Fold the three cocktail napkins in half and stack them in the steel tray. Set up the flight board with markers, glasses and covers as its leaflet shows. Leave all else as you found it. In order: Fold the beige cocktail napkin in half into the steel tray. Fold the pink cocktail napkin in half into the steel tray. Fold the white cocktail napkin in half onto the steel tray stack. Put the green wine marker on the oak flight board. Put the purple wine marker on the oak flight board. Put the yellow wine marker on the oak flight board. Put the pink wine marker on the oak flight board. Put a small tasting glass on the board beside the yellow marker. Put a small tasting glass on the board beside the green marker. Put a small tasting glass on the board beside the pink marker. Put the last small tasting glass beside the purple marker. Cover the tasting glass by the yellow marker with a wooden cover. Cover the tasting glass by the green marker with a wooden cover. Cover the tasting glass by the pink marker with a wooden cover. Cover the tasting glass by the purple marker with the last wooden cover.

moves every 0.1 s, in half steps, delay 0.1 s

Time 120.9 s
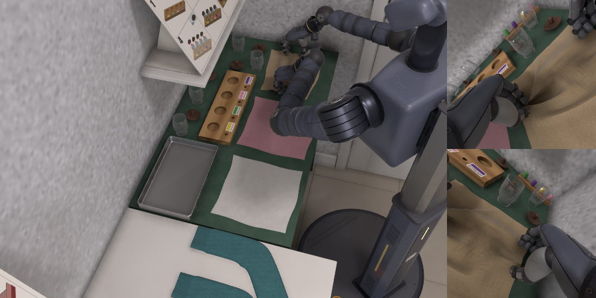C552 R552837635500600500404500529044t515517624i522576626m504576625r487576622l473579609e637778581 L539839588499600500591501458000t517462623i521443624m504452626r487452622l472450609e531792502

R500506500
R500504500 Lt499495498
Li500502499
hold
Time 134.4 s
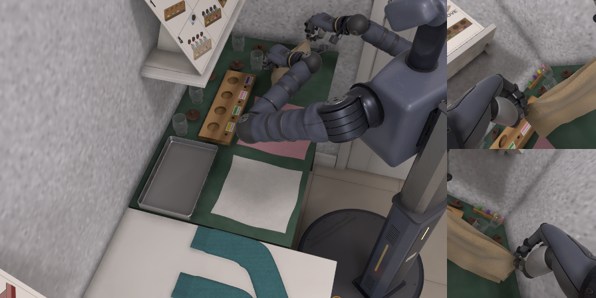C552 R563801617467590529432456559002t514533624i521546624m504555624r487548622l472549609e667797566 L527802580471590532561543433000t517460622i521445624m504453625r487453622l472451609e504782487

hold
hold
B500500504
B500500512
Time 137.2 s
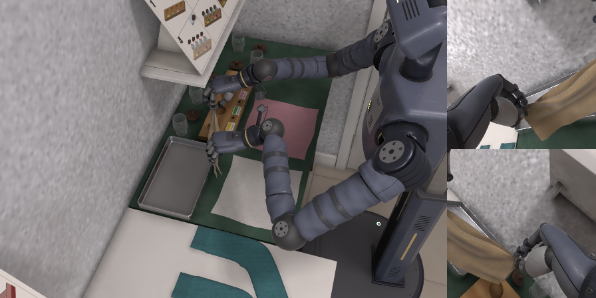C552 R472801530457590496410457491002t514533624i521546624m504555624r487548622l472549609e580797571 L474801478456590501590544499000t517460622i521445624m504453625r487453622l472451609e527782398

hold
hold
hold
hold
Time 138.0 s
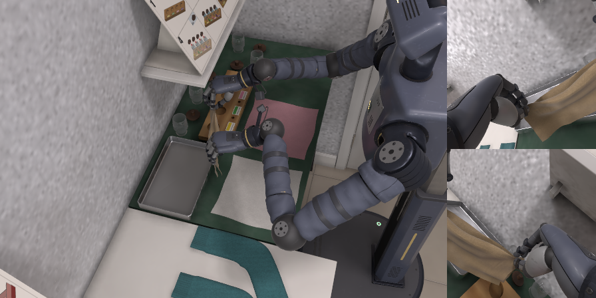C552 R472801530457590496410457491002t514533624i521546624m504555624r487548622l472549609e581797571 L474802478456590501590544499000t517460622i521445624m504453625r487453622l472451609e527782398

hold
hold
hold
hold
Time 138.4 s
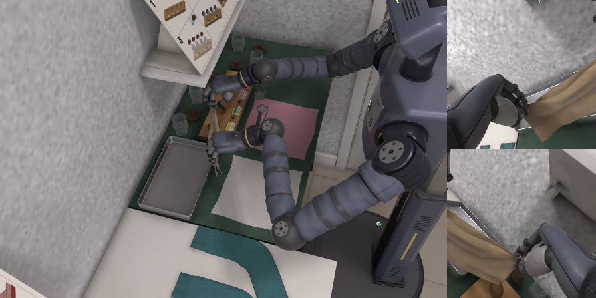C552 R472801530457590496410457491002t514533624i521546624m504555624r487548622l472549609e581797571 L474802478456590501590544498000t517460622i521445624m504453625r487453622l472451609e527782398

hold
hold
hold
hold
R502500496500502500500 L498500496500502500500
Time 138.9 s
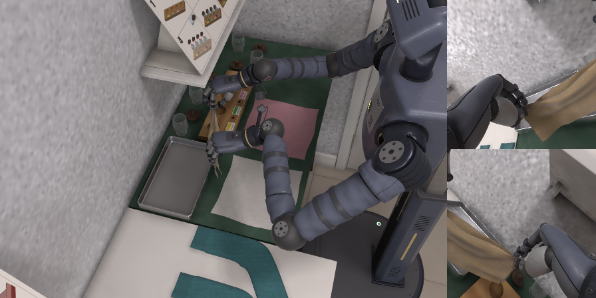C552 R472801530457590496410457491002t514533624i521546624m504555624r487548622l472549609e581797571 L474802478456590501590544499000t517460622i521445624m504453625r487453622l472451609e527782398

R503500490500504500500 L497500490500504500500
R506502483500504500500 L496502483500504500500
R507502477500506498500 L496502479500506498500
R509502473500508498500 L495502475500510498500
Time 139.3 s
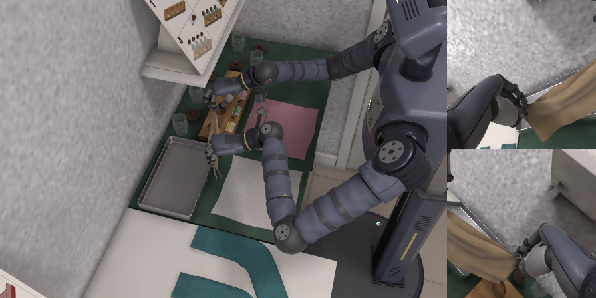C552 R473802527457590497410457494002t514533624i521546624m504555624r487548622l472549609e580798569 L474802476456590502590544496000t517460622i521445624m504453625r487453622l472451609e527782395

R510502469500510500500 L491502469500510498500
R512504469500512500500 L490504467500510498500
R512504467500512498500 L492504467500512498500
R512504467500510498500 L491504469500512498500
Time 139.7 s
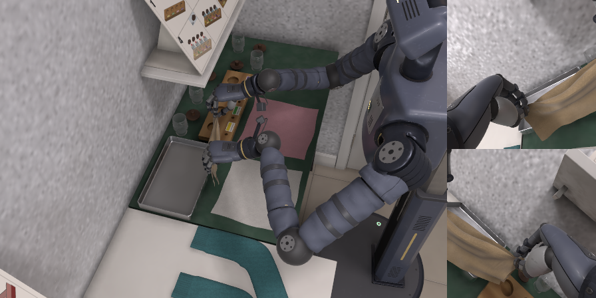C552 R475802521457590500410457501002t514533624i521546624m504555624r487548622l472549609e580802562 L472803470458591505590542489000t517460622i521445624m504453625r487453622l472451609e529780386

R510504467500510498500 L491504469500510498500
R510506467500510498500 L491504469500510498500e511478459
R510508467500510498500 L491506469500510498500
R508510469500510498500 L491508469500510498500
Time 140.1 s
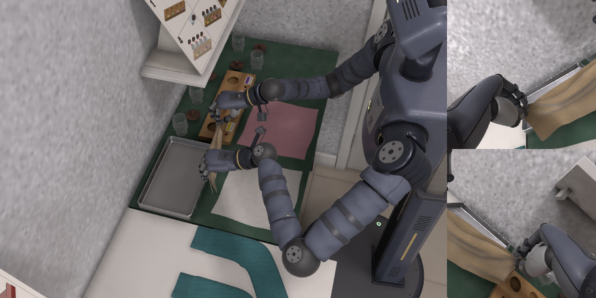C552 R477803514459591503409459508002t514533624i521546624m504555624r487548622l472549609e579805554 L470804463460591508589541482000t517460622i521445624m504453625r487453622l472451609e532776377

R508512469500510496500 L491512471498510498500
R508514469500508496500e488500483 L491514473498510496500
R505516470500508496500e482492498 L491516473498508496500
R503518474498508496500e477490504 L489518475498508496500
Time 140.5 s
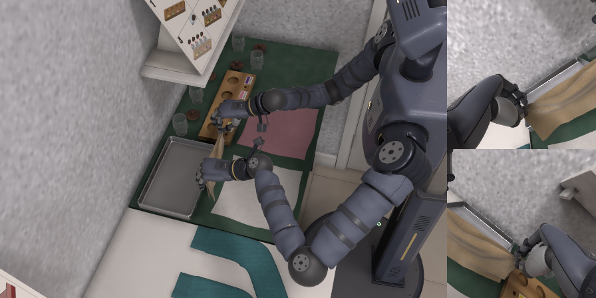C552 R479806507461592506409461514002t514533624i521546624m504555624r487548622l472549609e577807548 L468806457463592510589539475000t517460622i521445624m504453625r487453622l472451609e535773370

R503520474498508496500e478490500 L489520477498508496500
R501522476499508494500e483494490 L488522479498508496500
R496522479499506494500 L486522480499506494500
R492524485499504494500 L483524486499504494500
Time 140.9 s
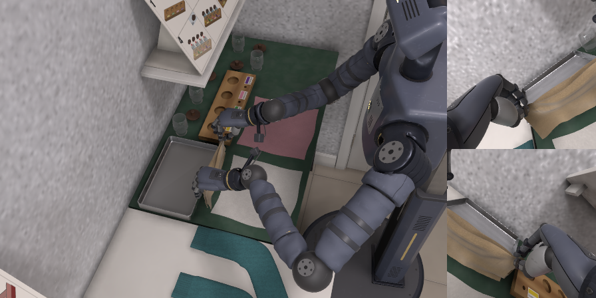C552 R479811502465593507409464520002t514533624i521546624m504555624r487548622l472549609e573805547 L466811452466594511588535469000t517460622i521445624m504453625r487453622l472451609e537770366

R487526490499504494500 L479524492499504494500
R480524498499502494500 L476524501499502494500
R475522503499500494500 L473522505499500494500
R473518507499500494500 L475520509498500496500
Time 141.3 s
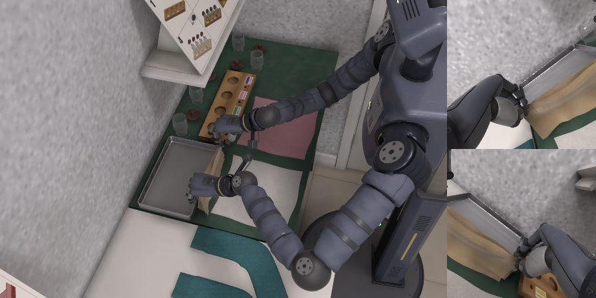C552 R476816500470595507407469522002t514533624i521546624m504555624r487548622l472549609e571805543 L461816451471595511589531467000t517460622i521445624m504453625r487453622l472451609e536770366

R473516509499500494500 L473518509496500496500
R473516509498500496500 L473516509496500496500
R471516509498500496500 L471514509498500496500
R471514509 L471512509500500496500e482494520
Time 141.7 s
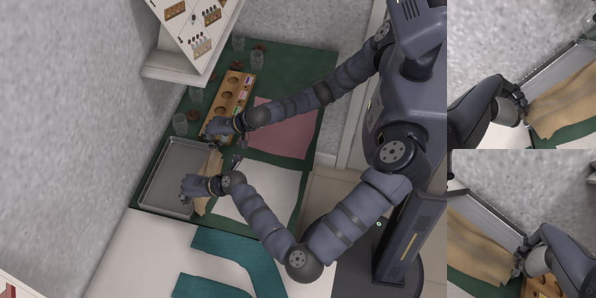C552 R470820502474596506406473522002t514533624i521546624m504555624r487548622l472549609e568803542 L455820453475596509590527467000t517460622i521445624m504453625r487453622l472451609e533771371

R471512509498500498500 L471512509498500496500
R469510511498500498500 L469512509
R469510511498500496500 L469512511498500498500
R471512511 L471510511
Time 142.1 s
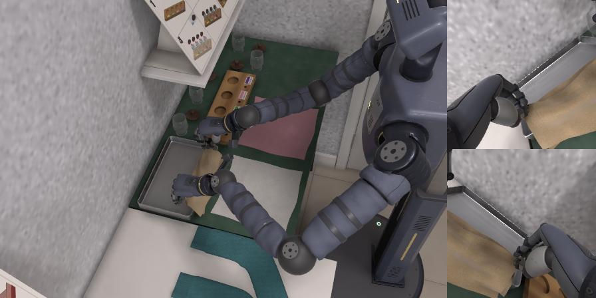C552 R464823504476597505406476522002t514533624i521546624m504555624r487548622l472549609e564801541 L449823455477597508591524466000t517460622i521445624m504453625r487453622l472451609e529770376

R471512509500500498500 L471510511500500498500
R471512509500500496500 L471514509498500496500
R469510509 L469512509498500496500
R469512511498500498500 L469512509
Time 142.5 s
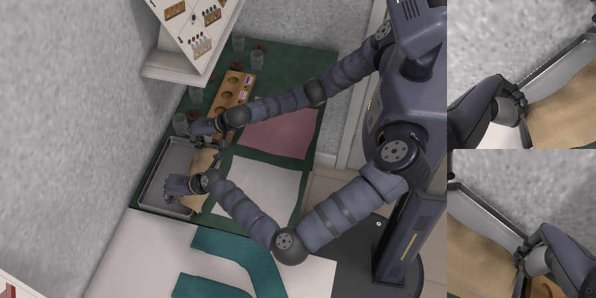C552 R457825506479598505405478522002t514533624i521546624m504555624r487548622l472549609e560798539 L443826457480598508592521466000t517460622i521445624m504453625r487453622l472451609e525770382

R471514511498500496500 L471514509498500498500
R471514509498500496500 L471514509498500496500
R471514509 L471512509498500496500
R473514509498500498500 L471514509
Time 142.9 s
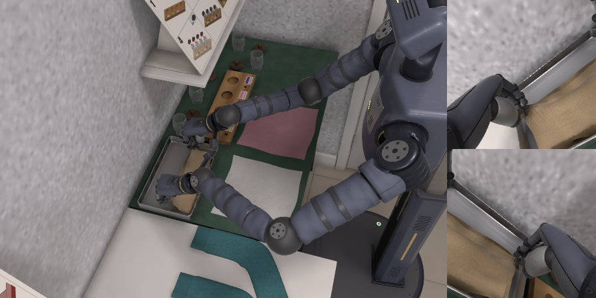C552 R451829508482598504404481523002t514533624i521546624m504555624r487548622l472549609e556795538 L436829459483598507592519466000t517460622i521445624m504453625r487453622l472451609e522770389

R473514509498500496500 L473516509498500498500
R471516509 L473516509498500496500
R471516509500500496500 L471514509498500496500
R475514507 L475514507
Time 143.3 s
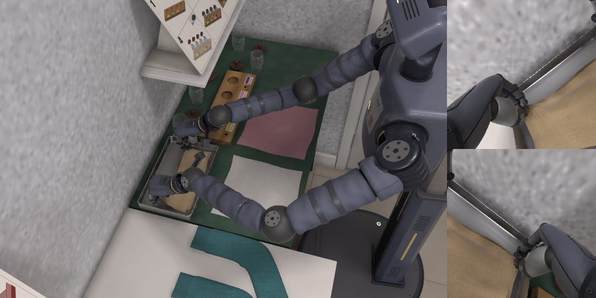C552 R445832510484599504404484523002t514533624i521546624m504555624r487548622l472549609e551791535 L430832461485599506593516465000t517460622i521445624m504453625r487453622l472451609e519769397

R479508506498500498500 L479510506498500498500
R485508504 L485508504
R490504503 L489504505
R496502502
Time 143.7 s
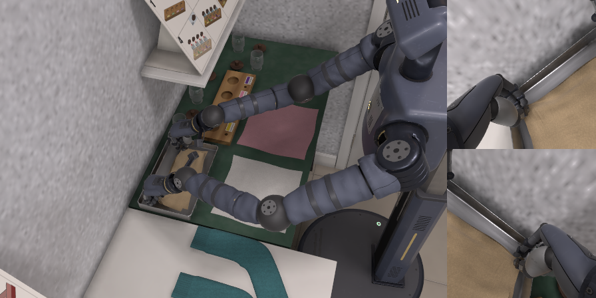C552 R441834511486599503404486523002t514533624i521546624m504555624r487548622l472549609e547786533 L426834462487599505593514465000t517460622i521445624m504453625r487453622l472451609e517769405

hold
hold
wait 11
R500500500
R498500500500500498500e493490505 L498500502500500498500
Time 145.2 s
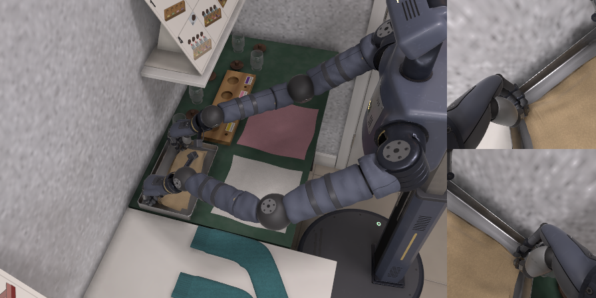C552 R440834511486599503404486523002t514533624i521546624m504555624r487548622l472549609e547786532 L426835462487599505593514465000t518460622i521445624m504453625r487453622l472451609e517769406

R496500500e489484507 L496502502
R492502501500500498500e488482503 L492502501
R492504503e486486498 L492502501498500498500
R492502501500500498500e488484499 L492500501
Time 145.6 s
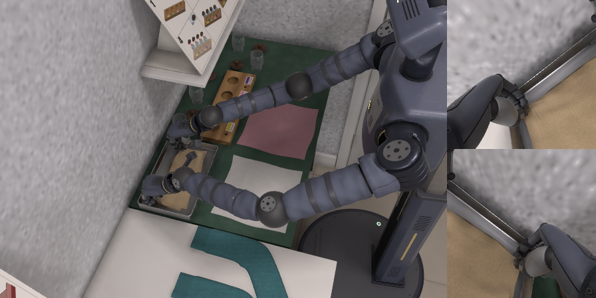C552 R440835511487599503404487523002t514533624i521546624m504555624r487548622l472549609e545783533 L425835462488599505593513465000t518460622i521445624m504453625r487453622l472451609e517768408

R494500499e490486499 L494500501500498498500
Re494492501 L496500500
R500500500 L498500500500500500500
hold
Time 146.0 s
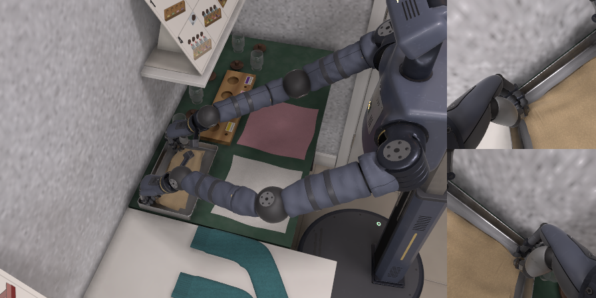C552 R438835511488599503403488523002t514533624i521546624m504555624r487548622l472549609e543781533 L423835462489599504593512466000t518460622i521445624m504453625r487453622l472451609e516768410

hold
Ri499495498
Rt502505499i500501500m500503501r500504500l499505500 Lt498501501i500497501m500497500r500495500l499496500
Rt501498500i500512502m500508501r499514501l499513501 Lt498508502i500492502m500487501r500490500l499488501
Rt501493501i500515501m500511501r500516501l499521501 Lt498513502i500489502m500482500r499479502l500482500
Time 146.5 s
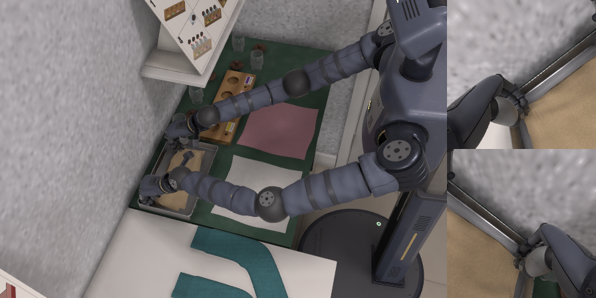C552 R438835511488599503403488523003t514533624i521547624m504557625r487549622l472551609e543781533 L423835462489599504593512466000t517460622i521444624m504452625r487450622l472449609e516768411

Ri500520501m500509500r500518501l500514500 Lt498513502i500491501m500486500r500485500
Ri500515500m500505500r501508499l501506499 Lm500490500r500490499l501492499
Ri500509499r501504499l501503499 Lm500495500l501495500
Lt500501500l501497500
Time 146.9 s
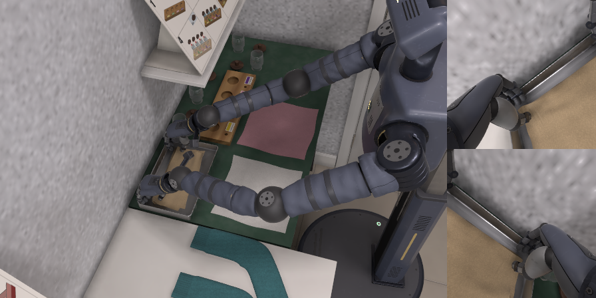C552 R438835511488599503403488523024t515527625i521566626m504567625r487567622l472567610e543781533 L423835462489599504593512466024t515473625i521433625m504435626r487433622l472433609e516768411

Rr500501500 Lr500499500
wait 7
R500496500t500493499i500507500m500507500r500507500l501507500 L500496500t500507500i500493500m500493500r500493500l500493500
R500492500 L500490502
R498486502t500494500m500506500 L498484502
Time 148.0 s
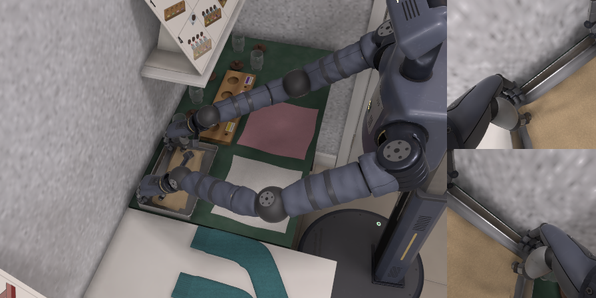C552 R438835511488599503403488523028t515525625i521569625m504568625r487569622l472571610e543781533 L423835462489599504593512466028t515475625i521432626m504432625r487431621l473429609e516768410

R498482502 L498482500
R498476500 L500478498i500499500
R500474500 L500474500
R504474498 L504472498500500502500e494484479
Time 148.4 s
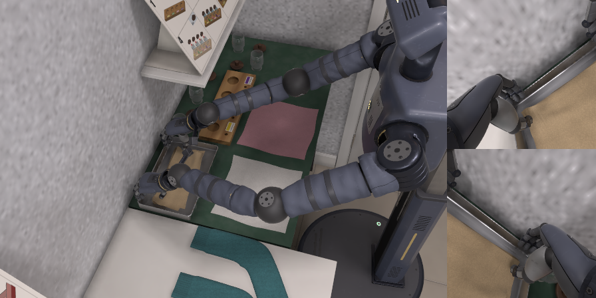C552 R438831512488599503403488523040t515519625i521574625m504574625r487575622l473576609e543780534 L423831462489599504593512466039t515480625i521426626m504426625r487425621l473423609e516766409

R508474499 L508474497
R513476495500502502500 L513476495502500502500
R517478494500502504500 L517478496502500502500
R519480494500500504500 L519480494502500504500
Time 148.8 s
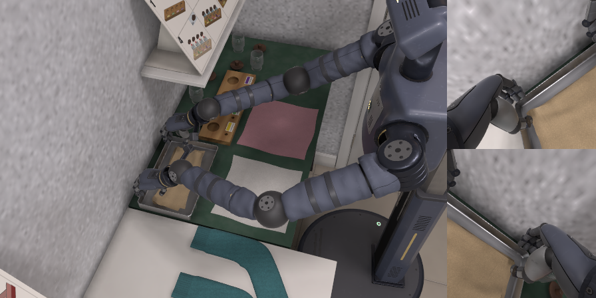C552 R439826511487599503404487523040t515519625i521574625m504574625r487575622l473576609e543781536 L424826462487599505593513466039t515480625i521426626m504426625r487425621l473423609e515764404

R521480496 L521480494
R517482496502500502500 L519484496502500502500
R515486496502500502500 L515486496502500502500
R511492495 L510490497
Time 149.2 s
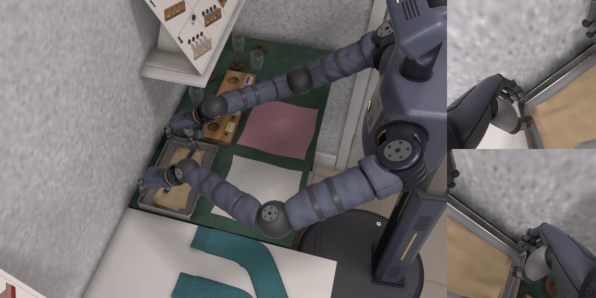C552 R443821510485599504404484523040t515519625i521574625m504574625r487575622l473576609e546784539 L428822461485599506593516466040t515480625i521426626m504426625r487425621l473423609e517764397

R508494497500500502500 L506492497500500502500
L504496498
R502498500
hold
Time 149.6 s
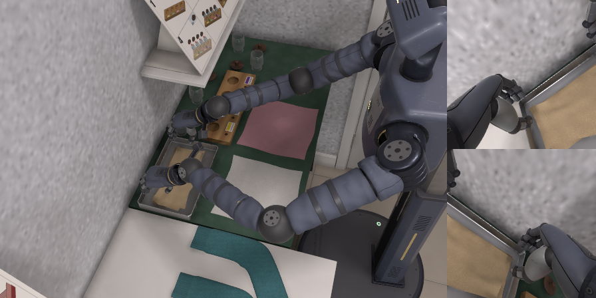C552 R445820509483599504404483523040t515519625i521574625m504574625r487575622l473576609e547785540 L430820460483598506592518466040t515480625i521426626m504426625r487425621l473423609e518764394

hold
R510500501t500496500i500504500m500504500r500504500l500504500 L512500501t500504500i500497500m500496500r500496500l500497500
R524498503t500488500i500512500m500512500r500512500l500513500 L526498503t500512500i500488500m500488500r500488500l500488500
R542498505 L540496504500502500500l500489500
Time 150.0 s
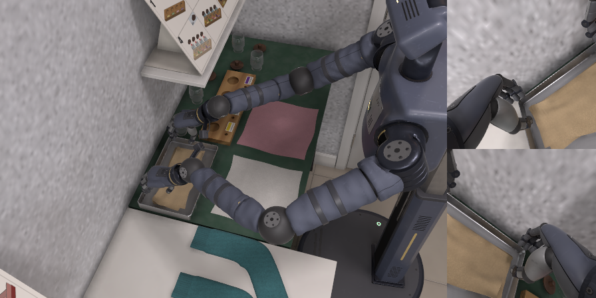C552 R446820509484599504404483523043t515518625i521576625m504576625r487577622l473579610e548786541 L431820460484598506592517466043t515482625i521424626m504424626r487423621l473421610e518764393

R554496506l500507499 L552496506
R566498507 L566496507e516504464
R576498508 L576498508m500499500e518504462
R581498513 L581500513500500498500l500499500
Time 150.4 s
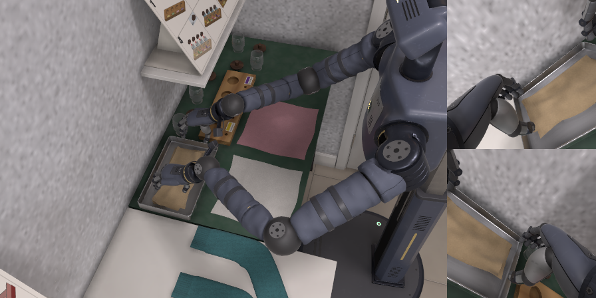C552 R458819511483598504404483523063t515508625i521586625m504586625r487586622l473586610e555791547 L443819462483598506592518465063t515492625i521414626m504414625r487414621l472411609e521765387

R580498519l499502499e549524546 L582500519
R578500527500500498500e549518548 L578500527498502498500
R575504535500500496500e551514546 L573502532498502496500
R570506540l499505499e555510546 L570506538
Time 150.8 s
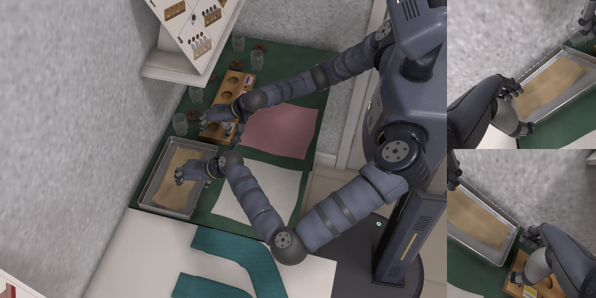C552 R475819515483599504404483523064t515507625i521586625m504586625r487586622l473584611e566797556 L460819466484599506592517465064t515493625i521414626m504414625r487414621l473412609e524768381

R567508546499502494500e555506548 L568508544498502496500
R565508550e555502550 L565508550498502496500
R563508551499500494500l499503499 L564508553499500494500
R562508553499500494500 L562508553499500494500
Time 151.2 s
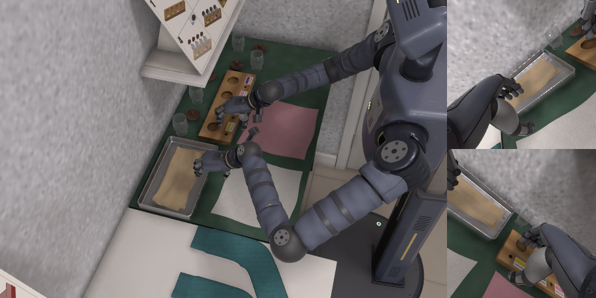C552 R490821525486599503404486524064t515507625i521586625m504586625r487586622l473588610e578799567 L475821476487599505592514464064t515493625i521414626m504414625r487414621l473412609e525771385

R562508553499500494500 L563508551498502496500
R563510551l500503499 L563508551496502496500e495516544
R563510551498500496500 L563508551e495516548
R563508551499502494500 L561506551498500496500e496518550
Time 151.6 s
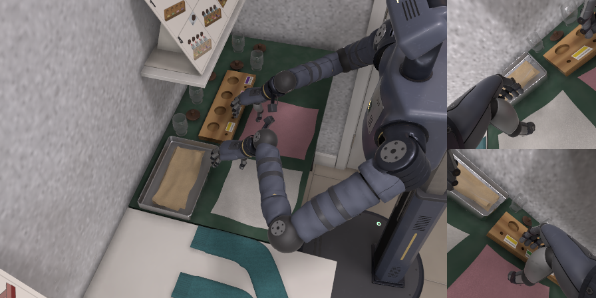C552 R503822536490599502404489524064t515507625i521586625m504586625r487586622l473588610e592796578 L488822487491600504592510463064t515493625i521414626m504414625r487414621l473412609e524776393

R563508551 L563508551498500496500e500522552
R563508551498500496500l499501500 L561508551498500496500e502520555
R562508553499500494500 L563510551498502496500
R563510551 L563512551498502496500
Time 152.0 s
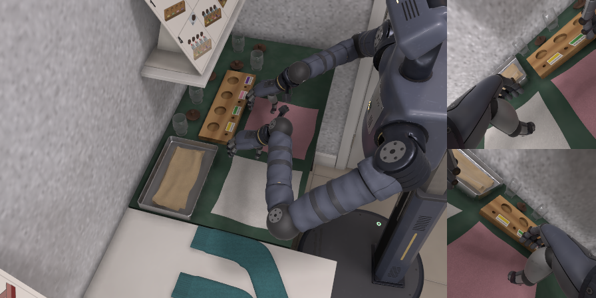C552 R517824548493600501403493525064t515507625i521586625m504586625r487586622l472589609e607789588 L502824498494600503593507463064t515493625i521414626m504414625r487414621l473412609e524780404

R563514549500500496500 L561514551498500496500
R561522549499500494500l501499500 L561520549497500494500
R557528547499500494500 L559526545
R548532538e535436526 L548532538498500496500e517518542
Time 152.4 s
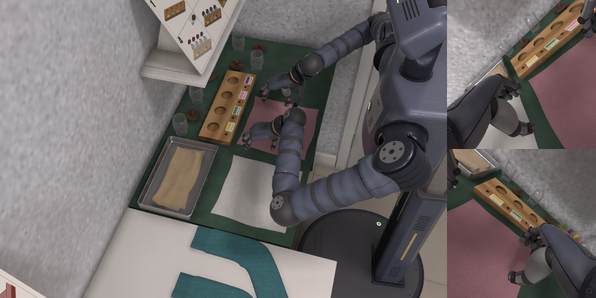C552 R530828558497600501403497525064t515507625i521586625m504586625r487586622l472589609e620776598 L515828509497600501593503463064t515493625i521414626m504414625r487414621l473412609e527785417

R539532527500500496500 L537534528e515514532
R528528517 L526528519500500498500
R519522512498502498500 L519520510500500498500
L509510505
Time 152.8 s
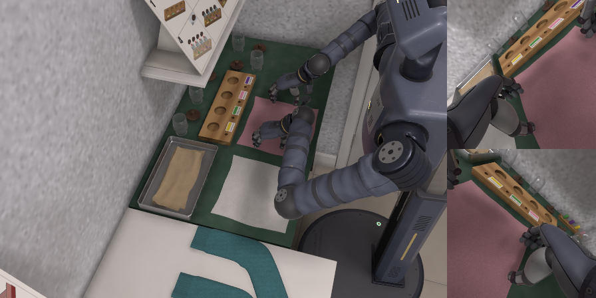C552 R538834564499600501403499525064t515507625i521586625m504586625r487586622l473589609e626765602 L523834514499600500593501463064t515493625i521414626m504414625r487414621l473412609e530789424

hold
R500500500 L500500500
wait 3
R500502500 L500502500
R498508500 L498508500
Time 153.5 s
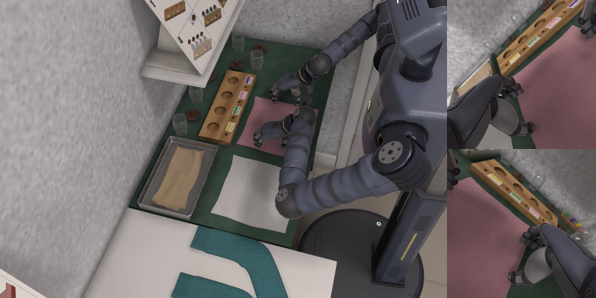C552 R539835564499600500403499526064t515507625i521586625m504586625r487587622l473589609e627764602 L523835515499600500593501463064t515493625i521414626m504414625r487414621l473412609e531790425

R498514500 L496514500
R498518500 L496516502
R498520500 L496512502
R496520500 L496508502
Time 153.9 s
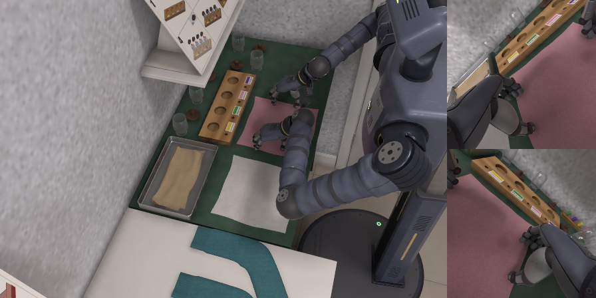C552 R538838564499600500403499526064t515507625i521586625m504586625r487587622l473589609e627766601 L523838515500600500593501463064t515493625i521414626m504414625r487414621l473412609e532790425

R496518502 L496506502
R498518502 L496506502
R500514502t501503500 L498506502
R502510502m500503501 L498504502
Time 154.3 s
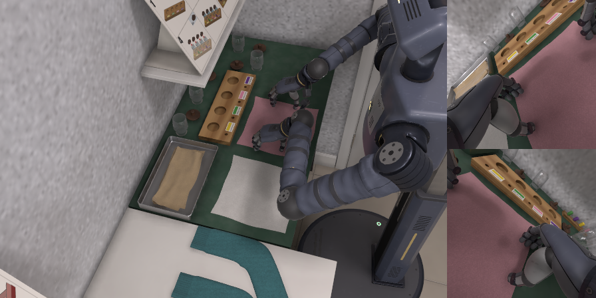C552 R537840564500600500403500526065t514504624i521586625m504584625r487587622l473589609e627769600 L522839515499600501593501463064t515493625i521414626m504414625r487414621l473412609e532791425

R502508500t502504500 L498502502
R502506500502500500500t502505500 L498504502
Rm500503501
Rm500503501 Lm500499500
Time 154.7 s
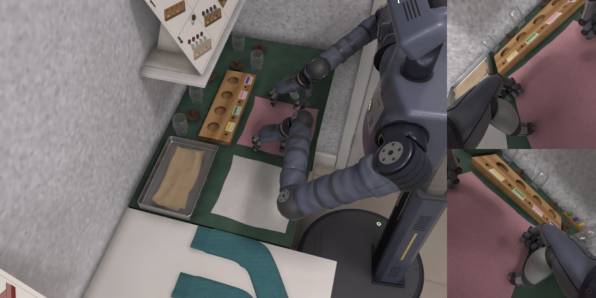C552 R538840564500600501403499526065t515506624i521586625m504586625r487587622l473589609e627769600 L522839515499600501593501463064t515493625i521414626m504414625r487414621l473412609e532791425

R498506502t502505500m500503501 Lt501499500
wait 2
R498504502498500500500t501505501m500504501 L498506500m500498500
hold
R498506502
L500504500
hold
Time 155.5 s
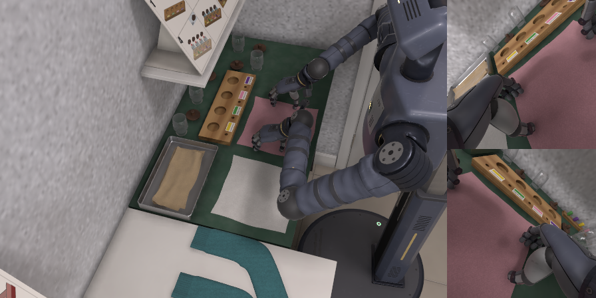C552 R538839564500600500403500525063t515508625i521586625m504586625r487587622l473589609e627769600 L522839515500600501593501463064t515493624i521414626m504414625r487414621l473412609e532791425

Rm500504501 Lt501499500
R498504502t501503500m500505501 Lm501499501
L498506502
Rm500505500 Lt502499500
hold
Lm500498501
hold
Rt500505499i500494500m500496500r500495500l500495500 Lt501494500i500504500m500504500r500505500l500503500
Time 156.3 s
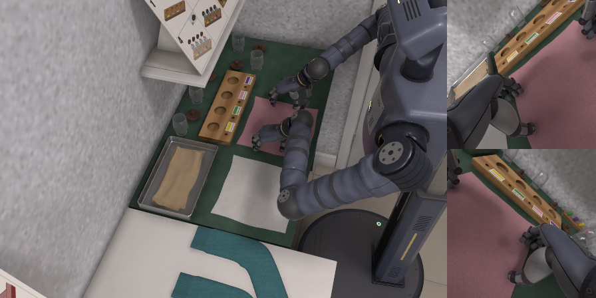C552 R538839564500600500403500525064t515508625i521586625m504588625r487587622l473589609e627768600 L522839515499600501593501463064t515493624i521414626m504414625r487414621l473412609e532791425

R498506500t500504499m500495500 L500504500t500494500m500505500l500503500
Rt500504500i500494500l500495500 Li500505500r500505500l500502499
Rt500505500i500495500m500495500r500495500l500495500 Lt500494500i500505500m500505500r500505500l499498499
R502506500i500495500m500495500r500495500l500495500 Li500505500m500505500r500505500l499497498
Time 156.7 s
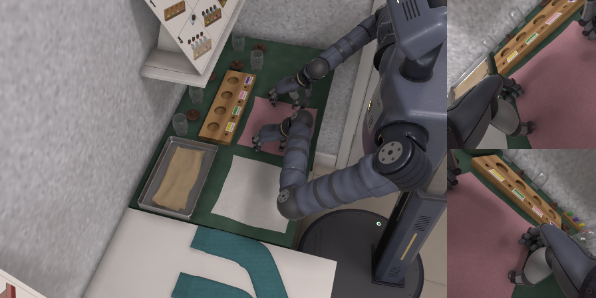C552 R537840564499600501403499525059t515509624i521580625m504586625r487582622l473583609e627769600 L522839515499600501593501463058t515491624i521418626m504416625r487419621l474418611e532791425

Ri500495500m500495500r500495500l500495500 L500506500t500495500i500505500m500505500r500505500l499494498
Rt500506500i500496500m500495500r500495500l500495500 Lt500495500i500505500m500505500r500505500l499492498
Ri500496500m500495500r500495500l500495500 Li500505500m500505500r500505500
Rt500506500i500496500m500495500r500494500l500495500 L500504500i500506500m500505500r500505500
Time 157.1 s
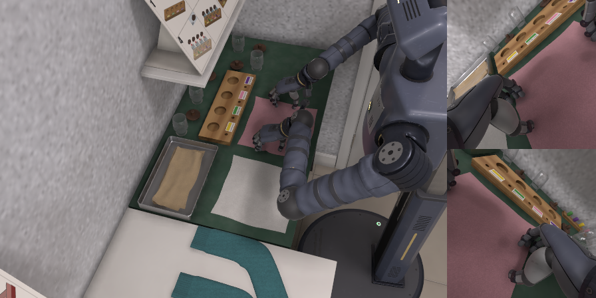C552 R537840564499600501403499525054t515510624i521574625m504584625r487575622l473577609e627769600 L522839515499600501593501463052t515488624i521425626m504419626r487425622l473414610e532791425

Rt500501500i500496500m500495500r500494500l500495500 Lt500495500i500506500m500505500r500505500
Ri500496500r500494500l500495500 Lt500495500i500506500m500506500r500505500
Ri500496500m500499500r500494500l500495500 Lt500495500i500506500r500505500
Ri500496500r500494500l500495500 Lt500495500i500506500m500506500r500505500
